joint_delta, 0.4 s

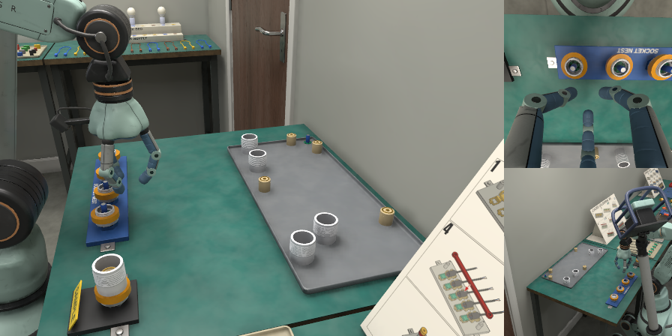R joints 4 -40 135 1 71 -66, 192 -10 86, -1 0 -100, 48 88 0, 39, tips 0 -27 146, 24 14 146, -23 14 146. Torso joints 23. Base. Camera 237 -691 444, 23 86 -46, 97 -26 0

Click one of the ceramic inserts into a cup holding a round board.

R353643383466475630499t500500500i500500500m499500500 B500500500
